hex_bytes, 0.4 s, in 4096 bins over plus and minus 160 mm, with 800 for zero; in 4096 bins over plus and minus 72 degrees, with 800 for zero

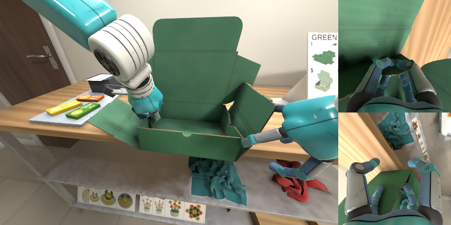R 194 170 164, -6 85 52, -99 0 -12, 72, tips 0 -49 123, 45 0 123, 0 37 123, -49 0 124. L -53 193 303, 7 86 50, -61 -36 70, 1, tips 0 6 123, 7 0 122, 0 -8 123, -7 0 122. Base. Head 12 32. Camera 235, 0 52 85, 100 0 0

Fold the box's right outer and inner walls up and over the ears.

7EA81F8028167D68231E58008008008008008008008B17CF7CE8007EF800800800800800800FFA800800800800800800800800800800800800800800800800800
